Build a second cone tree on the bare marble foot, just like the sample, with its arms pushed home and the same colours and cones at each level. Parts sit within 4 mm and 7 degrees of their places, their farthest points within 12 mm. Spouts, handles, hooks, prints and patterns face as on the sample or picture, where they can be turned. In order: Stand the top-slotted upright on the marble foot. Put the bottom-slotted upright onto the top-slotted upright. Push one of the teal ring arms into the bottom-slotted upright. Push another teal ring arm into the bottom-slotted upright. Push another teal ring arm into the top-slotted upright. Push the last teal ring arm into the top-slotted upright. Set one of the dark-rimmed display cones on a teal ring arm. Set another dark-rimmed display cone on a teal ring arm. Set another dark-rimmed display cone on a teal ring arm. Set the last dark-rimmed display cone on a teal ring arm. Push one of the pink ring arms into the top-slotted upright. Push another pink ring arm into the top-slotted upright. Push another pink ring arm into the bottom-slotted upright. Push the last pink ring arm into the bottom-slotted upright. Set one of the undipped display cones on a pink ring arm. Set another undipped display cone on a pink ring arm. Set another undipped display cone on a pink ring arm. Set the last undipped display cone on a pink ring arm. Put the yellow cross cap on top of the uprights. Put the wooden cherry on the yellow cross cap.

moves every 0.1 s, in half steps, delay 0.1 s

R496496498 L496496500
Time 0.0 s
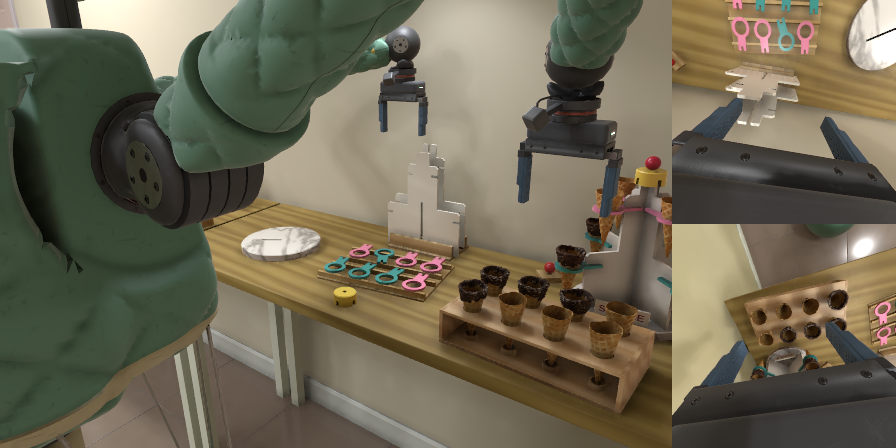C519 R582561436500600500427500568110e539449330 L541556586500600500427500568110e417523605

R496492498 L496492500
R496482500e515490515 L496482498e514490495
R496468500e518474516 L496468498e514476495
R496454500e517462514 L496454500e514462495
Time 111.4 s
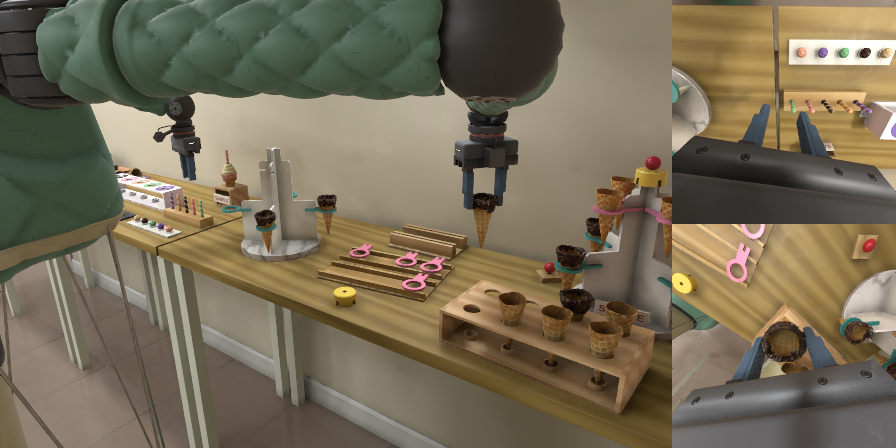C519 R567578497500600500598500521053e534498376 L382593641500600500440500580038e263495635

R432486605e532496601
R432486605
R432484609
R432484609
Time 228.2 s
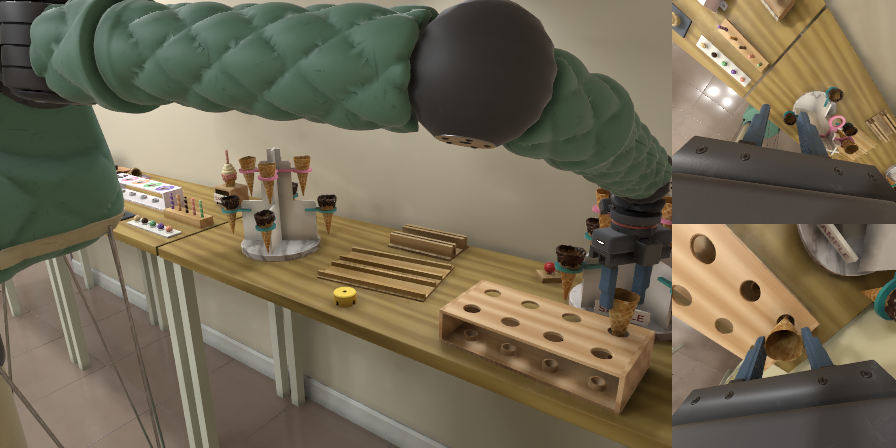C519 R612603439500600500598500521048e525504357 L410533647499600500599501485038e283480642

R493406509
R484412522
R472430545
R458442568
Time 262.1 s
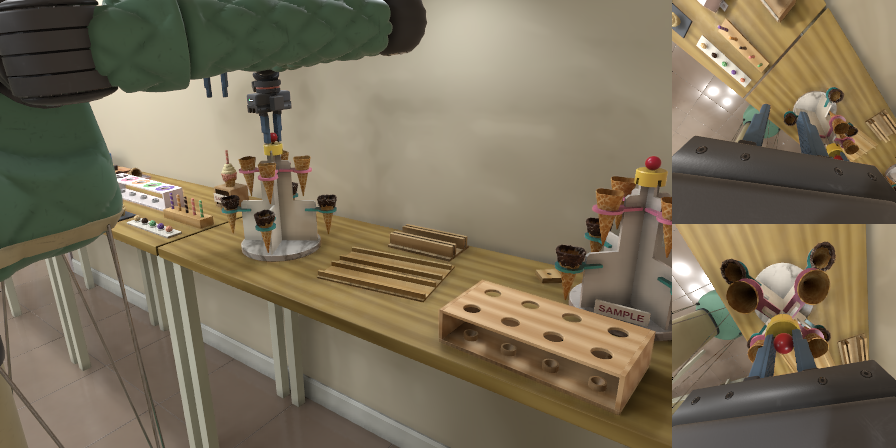C519 R454560599500600501574499567024e524490494 L410533647499600500599501486038e284480643

R499526494
R499526494
hold
R499522494498500500500
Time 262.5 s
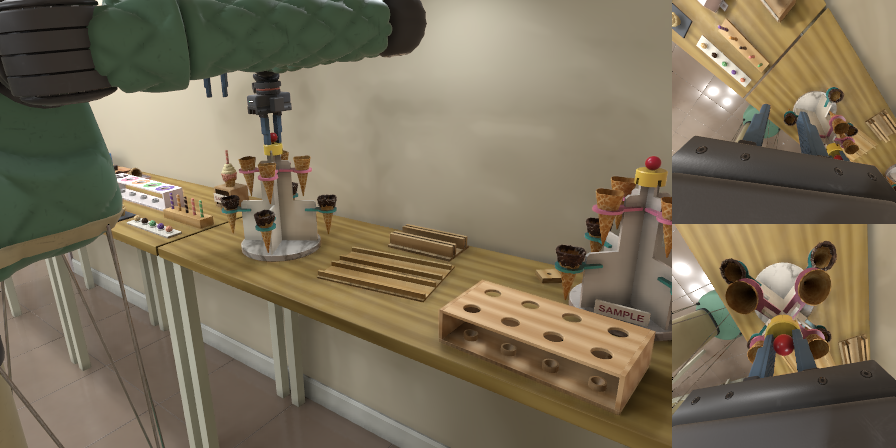C519 R454561599500600500574500567025e524490494 L410533647499600500599501486038e284480643

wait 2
R499524494
R499528494
R499530494
R499532494
hold
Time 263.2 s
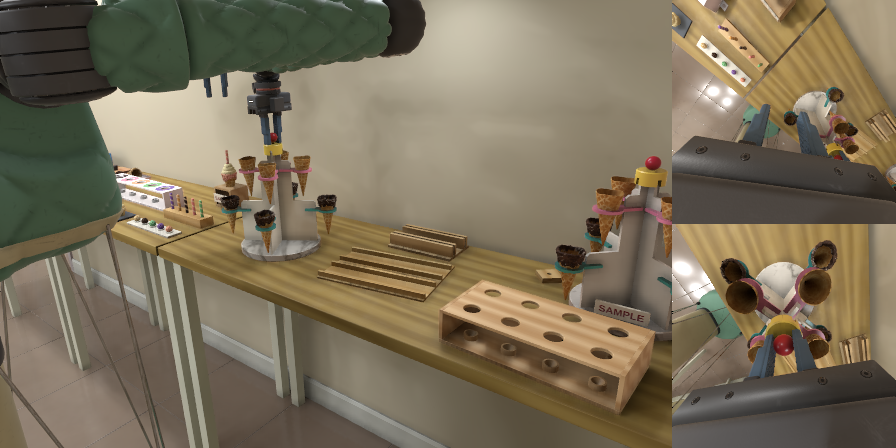C519 R454561599500600500574500567024e524490494 L410533647499600500599501486038e284480643

hold
R499536494
R499538494
R499542494
R499544494
hold
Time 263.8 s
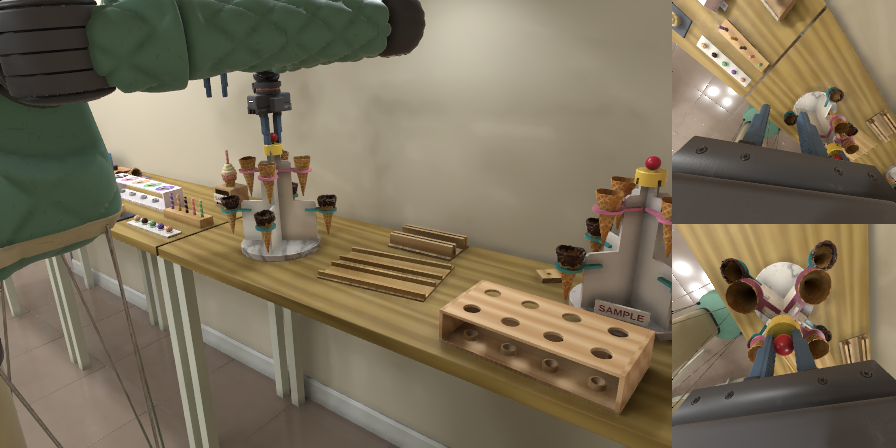C519 R454561599500600500574500567024e524491495 L409533647499600500599501485038e284480643

hold
R499542494
R499538494
R499532494
R499522494
R500514496
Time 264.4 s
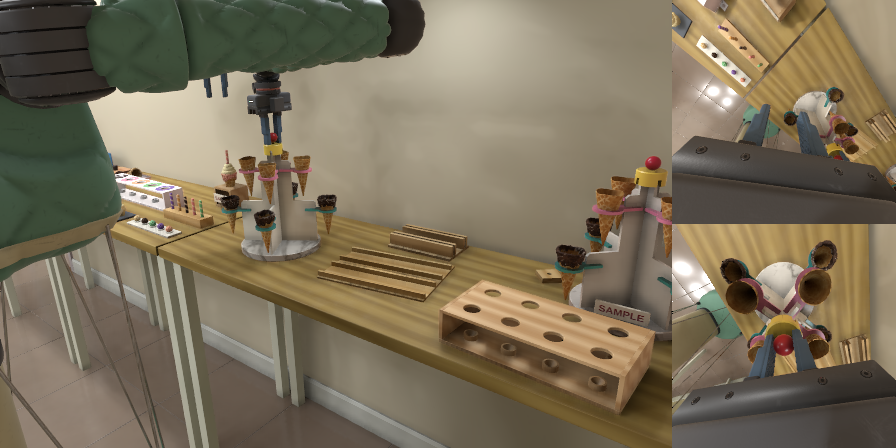C519 R454561599500600500574500567024e524491495 L410533647499600500599501486038e284480643

R500506496
R500502496
R500500496
hold
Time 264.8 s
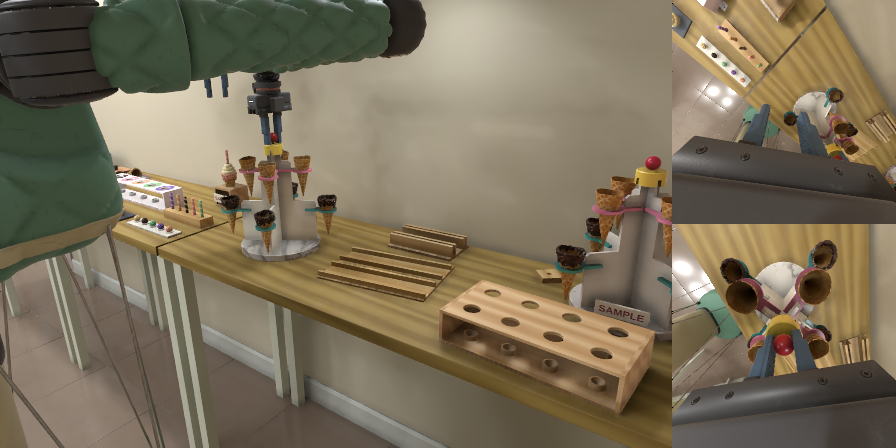C519 R454561599500600500574500567024e524490494 L410533648499600500599501486038e284480642

hold
hold
R500498496500500500512
hold
hold
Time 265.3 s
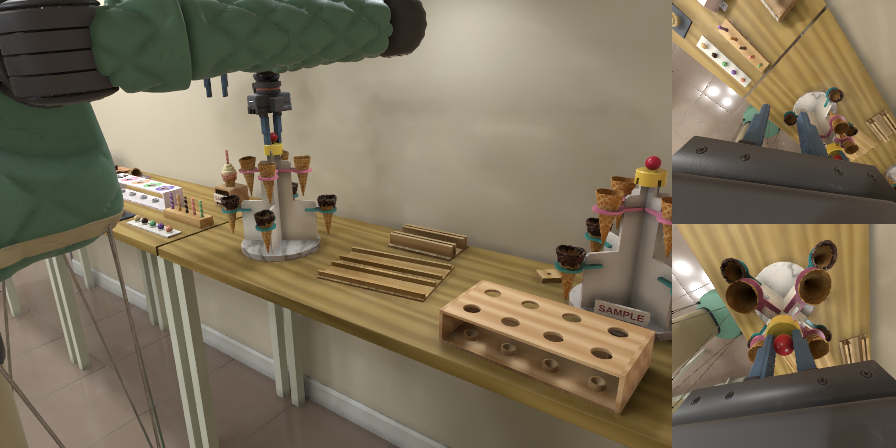C519 R454561599500600500574500567024e524490494 L410533648499600500599501486038e283480642

hold
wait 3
R500492496496500500500
R498488496492500501500
R498484498490500499500
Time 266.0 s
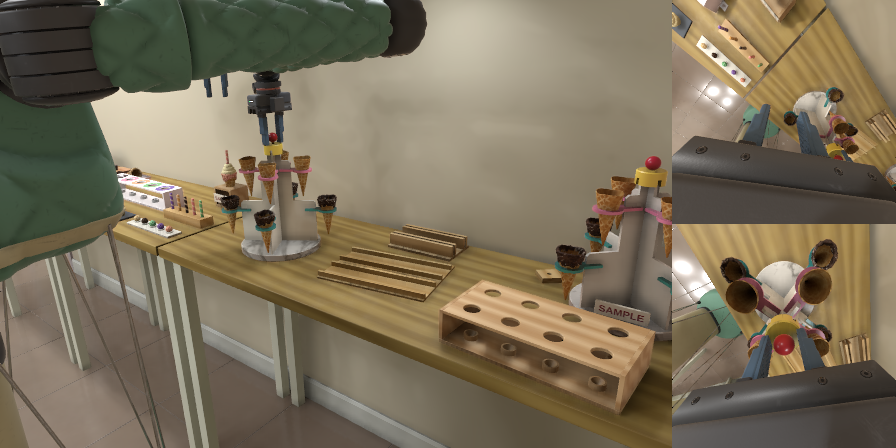C519 R454561599500600499574501567036e524490495 L410533648499600500599501486038e283480642

R500484498490500499500
hold
R500496496498500500500
hold
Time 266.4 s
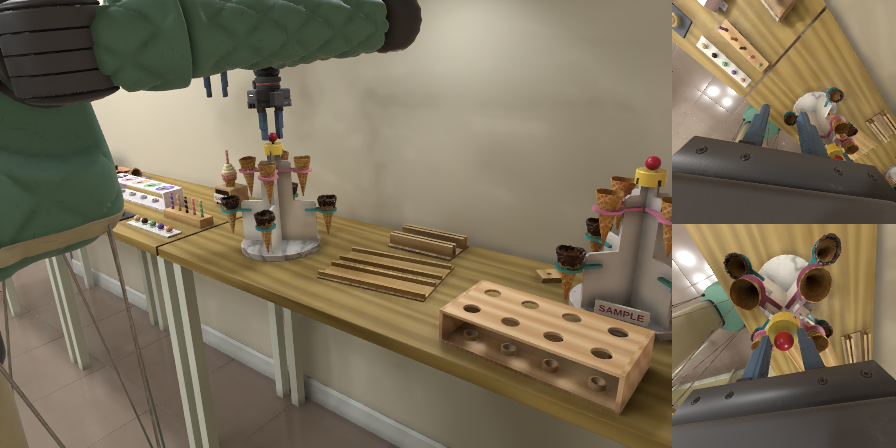C519 R454558599500600492574505567036e522488497 L410533648499600500599501486038e283480642

hold
hold
hold
R498498496500500500464
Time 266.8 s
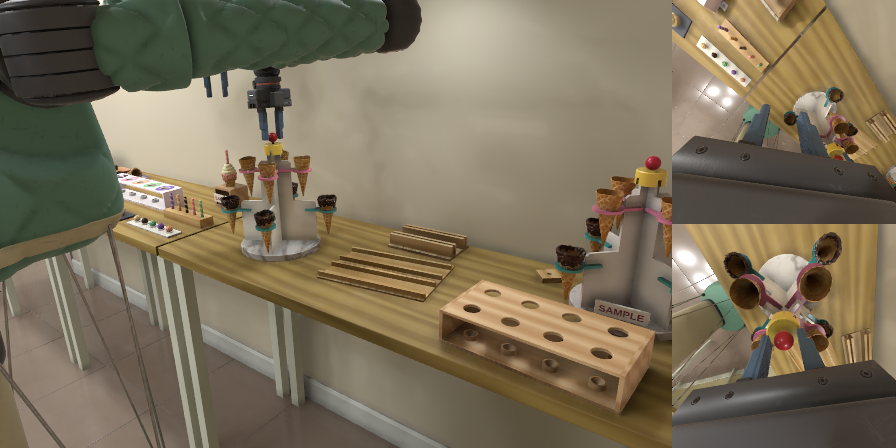C519 R454558599500600492574505567036e522488497 L410533647499600500599501485038e283480642

hold
hold
hold
hold
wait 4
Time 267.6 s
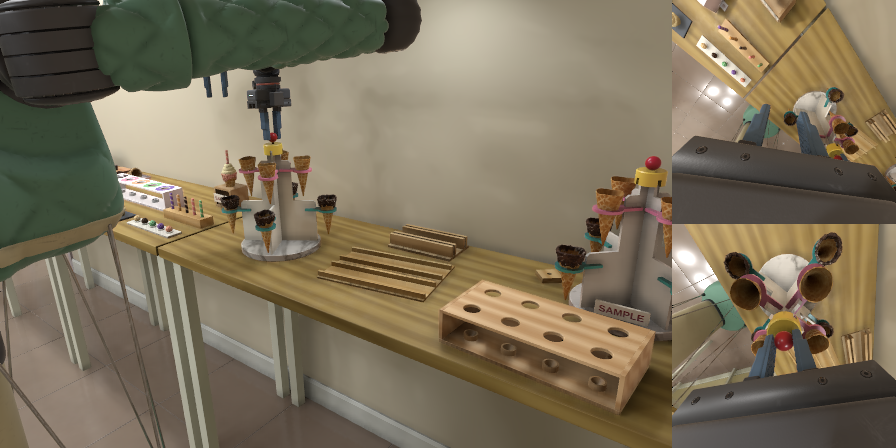C519 R454558599500600492574505567024e522488497 L410533648499600500599501486038e283480642

R500498496502500500500
R500498496504500500500
R500498496506500497500
R500498496508500497500
R500498496508500497500
